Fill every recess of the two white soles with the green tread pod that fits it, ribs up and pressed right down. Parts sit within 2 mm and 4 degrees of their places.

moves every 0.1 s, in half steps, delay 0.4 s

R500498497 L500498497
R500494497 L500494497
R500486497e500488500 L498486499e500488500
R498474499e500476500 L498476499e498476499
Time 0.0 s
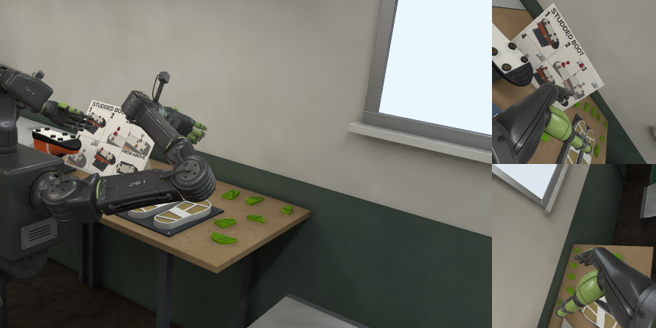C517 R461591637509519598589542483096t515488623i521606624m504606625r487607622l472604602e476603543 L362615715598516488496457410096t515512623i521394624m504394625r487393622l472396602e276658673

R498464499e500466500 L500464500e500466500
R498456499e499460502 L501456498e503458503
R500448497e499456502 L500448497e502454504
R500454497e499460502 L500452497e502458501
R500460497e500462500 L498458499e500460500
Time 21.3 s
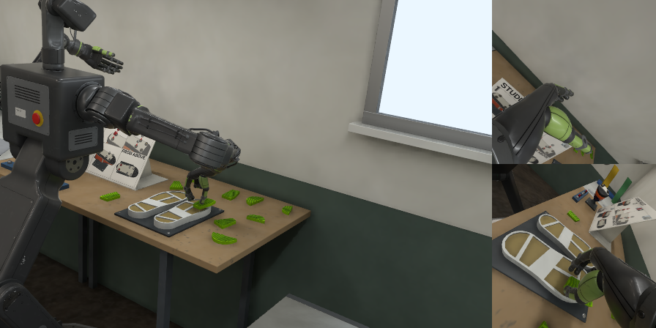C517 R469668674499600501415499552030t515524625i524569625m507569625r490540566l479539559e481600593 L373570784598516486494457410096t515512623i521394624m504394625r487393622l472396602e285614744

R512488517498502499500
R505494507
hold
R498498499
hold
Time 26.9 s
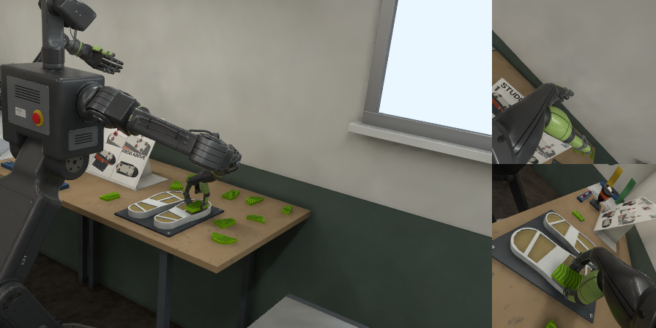C517 R469673671499600499413499550038t515521624i523573625m507574625r490543556l478541551e480601594 L373570784598516486494457410096t515512623i521394624m504394625r487393622l472396602e285614744

R497506500
Rt500514497m500493498
Rt500517496i499494499
R500506500t500519496i499493499m500493498
hold
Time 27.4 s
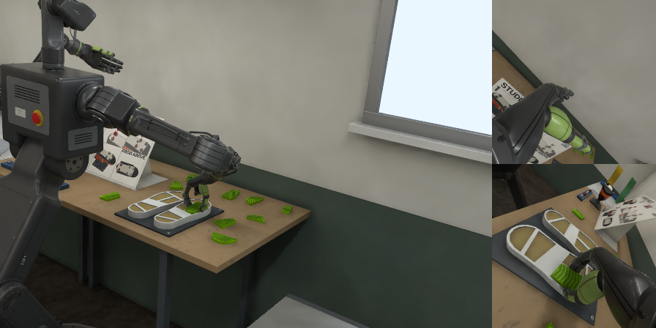C517 R469675673498600499413499550038t516521624i524573625m507573625r490543556l478541551e480603595 L373570784598516486494457410096t515512623i521394624m504394625r487393622l472396602e285614744

Rt500514497i499495499m499495499
Rt500505500i500498500m500498500
R498504499t500499500i500501500m500501500
Rt500497500i500503500m500503500
R500500497t500496499i500506500m500506500
R500486497t500495500i500509501m500508501r500498503l500500503
R498472499t499496500m500507501r500499503l500499503
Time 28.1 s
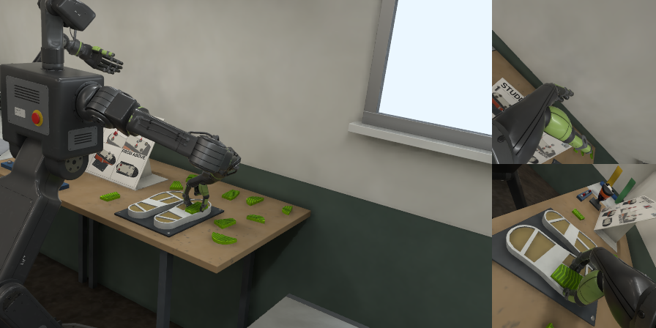C517 R469675673498600499413499550038t516520624i524572625m507573625r490543556l478541551e480603596 L373570784598516486494457410096t515512623i521394624m504394625r487393622l472396602e286614744

R498476499t499498500i500503500m500503500r500498507l501498506
Rm500499500l501499503
Ri500499500r500500504l500500503
Rr500500502l500500502
R500496500t500506500i500494500m500494500r500499502l501499503
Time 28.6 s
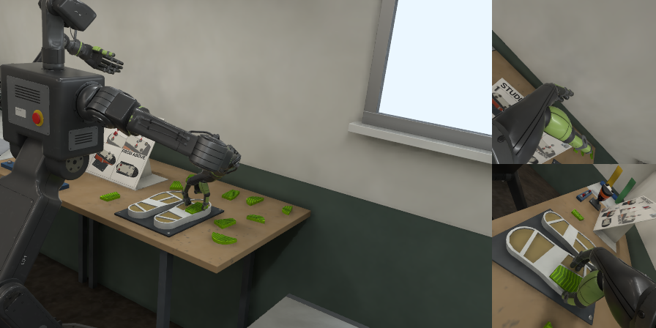C517 R469672673499600499413499550052t515514624i524580625m507581625r490542559l478541553e480602595 L373570784598516486494457410096t515512623i521394624m504394625r487393622l472396602e285614744

R500494500t500512500i500488500m500488500r500499502
R502492501t500512500i500488500m500488500
R503494503t500510500i500488500m500488500
R503498503501500498500t500509500i500488500m500488500
R503500503t500509500i500495500m500495500
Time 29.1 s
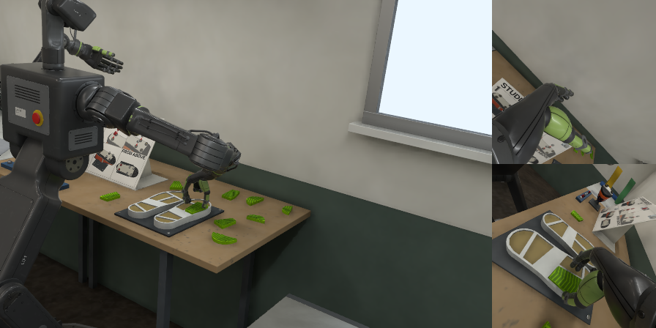C517 R469671673499600499413499550049t515514624i524579625m507579625r490541565l478539558e481601595 L373570784598516486494457410096t515512623i521394624m504394625r487393622l472396602e285614744

R502500501t500508500i500494500m500495500
R502502501t501505499i499496499m499496499r500500499l500500499
R500504500t500503500i500497500m500497500r499500500l500501500
R498510499t501508498i499496499m500496498r500500499l500500499
R500512497t500501500i501500500m500501500r500500501l500500501
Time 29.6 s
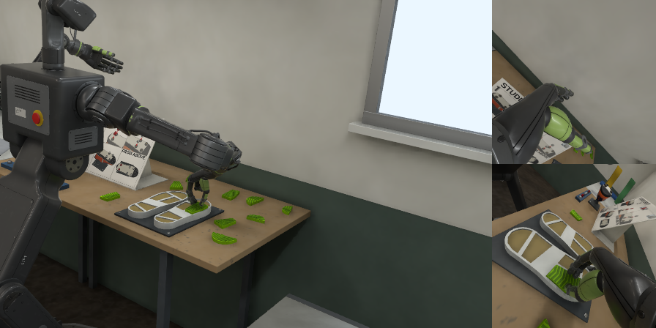C517 R470671674499600500413500550014t515531624i524560626m507560626r490540566l479539560e481601595 L373570784598516486494457410096t515512623i521394624m504394625r487393622l472396602e285614744

R499510494i500501500m500501500
R499508494t499496501
hold
R499508494t499495502i501503501
hold
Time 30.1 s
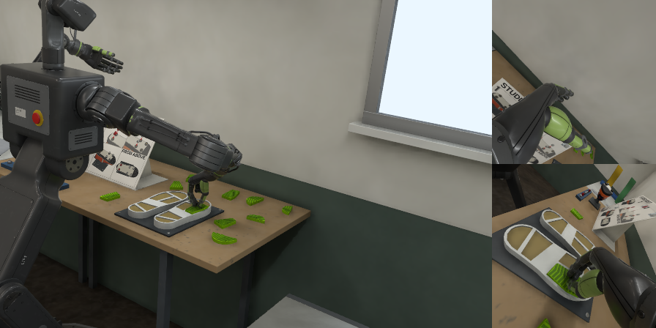C517 R470673674499600500413499550001t516540623i523555625m506556624r490540566l479539559e481602596 L373570784598516486494457410096t515512623i521394624m504394625r487393622l472396602e285614744

Rt499494502
R499506494t499486502i501510501m500507500
R490492497498492499500t499471501i502522501m500517501e503492505
R476478501498480499500t500459500i501533500m500527501
R449470515500460500500t501458497i498533499m500530501
R421472523500442500500t500479498i498522499m500523499
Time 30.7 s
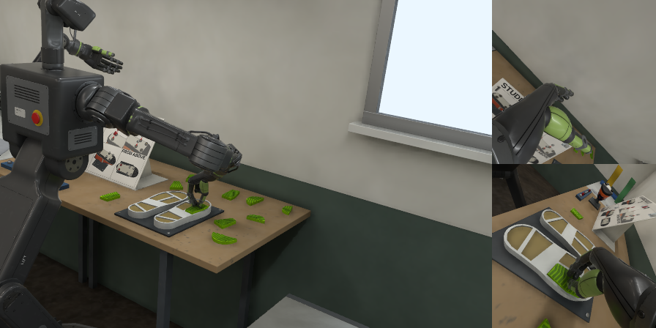C517 R470673674499600500413500550002t515539624i524556625m506557625r490540566l479539560e481602596 L373570784598516486494457410096t515512623i521394624m504394625r487393622l472396602e285614744

R403476529501434498500t500495500i499509500m500514499
R394480531500430500500
R389486533500432500500t500503501e493528606
R391490532500438500500
R391492532500444500500
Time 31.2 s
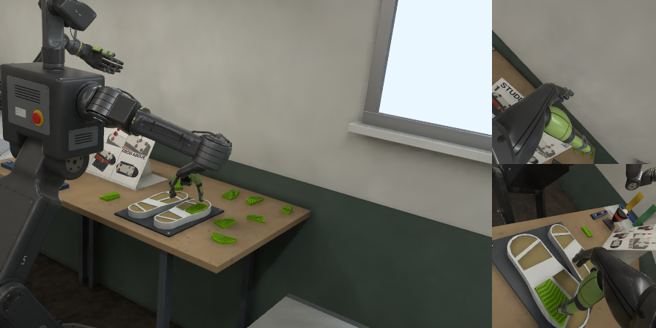C517 R457668678500600500401500516089t515492623i523598625m507594626r490540566l479539560e482604603 L373570784598516486494457410096t515512623i521394624m504394625r487393622l472396602e285614744

R389496530499450502500
R392504530500456500500
R392508530500462500500
R392512530500468500500e437518598
R395514530502474501500
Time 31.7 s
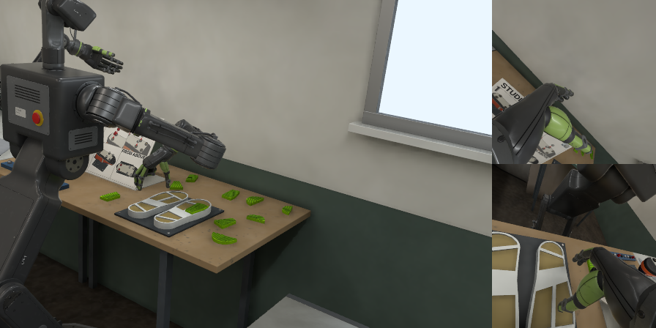C517 R427665688500600500410500457087t515495624i524598626m507598625r490540566l479539560e479612631 L373570784598516486494457410096t515512623i521394624m504394625r487393622l472396602e285614744

R411514525502482501500
R431512518500488503500
R454508511502494501500
R472504505
R487500500500498500500
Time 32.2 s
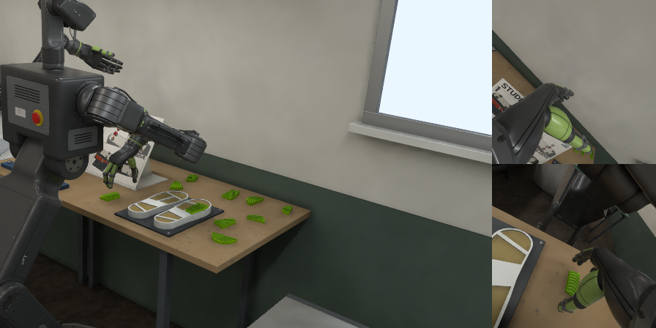C517 R398668697500600500428500431087t515495624i524598626m507598625r490540566l479539560e463618659 L372571784598516486494457410096t515512623i521394624m504394625r487393622l472396602e285614744

R497498497
hold
hold
hold
hold
